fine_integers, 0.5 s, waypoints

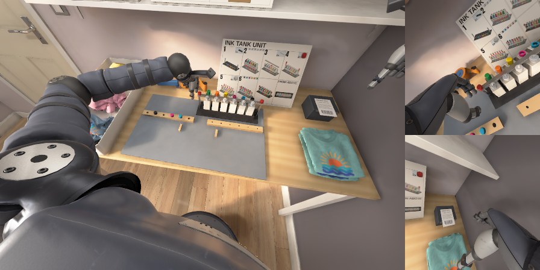R 700 -259 342, 0 0 -100, 89 -46 0, 96, tips 15 -12 123, 21 106 124, 4 106 125, -13 107 122, -28 104 102. L 581 317 151, 1 0 -100, -96 -28 -1, 29, tips 15 -25 125, 23 -69 126, 6 -69 126, -10 -40 66, -21 -40 59. Base. Head 27 56. Camera 113 33 619, 50 25 -83, 46 -89 0
70048,-25930,34235,26803,16346,31,9600,1496,-1204,12306,2111,10565,12424,396,10633,12532,-1254,10669,12162,-2815,10436,10223,58116,31712,15098,-25126,18804,-69,2919,1495,-2467,12466,2338,-6885,12566,597,-6887,12568,-986,-4043,6599,-2107,-3952,5899,0,0,0,4728,9782

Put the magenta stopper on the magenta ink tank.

70068,-25959,34220,26737,16436,-3,9600,1492,-1200,12307,2112,10562,12425,393,10631,12533,-1256,10666,12164,-2816,10434,10224,51545,39554,7511,-25147,18858,34,2927,1472,-2535,12467,2336,-6892,12565,592,-6801,12562,-988,-4050,6650,-2156,-3949,5835,-44,1,1,4689,9765
